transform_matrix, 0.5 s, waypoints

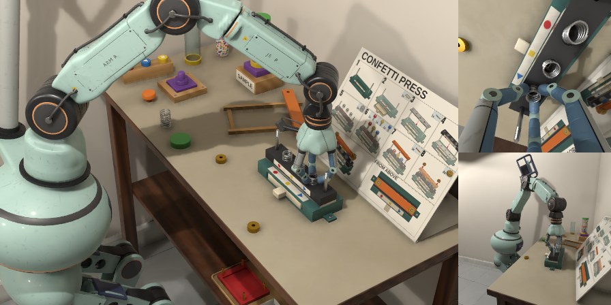R 439 -345 858, 0 0 -100, 100 1 0, 19, tips 0 -19 146, 13 8 146, -16 9 146. Camera -411 -1371 1895, 42 69 -59, 86 -52 0
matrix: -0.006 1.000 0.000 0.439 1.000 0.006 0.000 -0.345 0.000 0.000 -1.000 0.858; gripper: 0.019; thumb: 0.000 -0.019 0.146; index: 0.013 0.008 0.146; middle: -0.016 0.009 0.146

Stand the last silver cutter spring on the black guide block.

matrix: -0.005 1.000 -0.001 0.439 1.000 0.005 0.000 -0.344 0.000 -0.001 -1.000 0.860; gripper: 0.005; thumb: 0.000 -0.012 0.142; index: 0.005 0.002 0.141; middle: -0.006 0.002 0.141
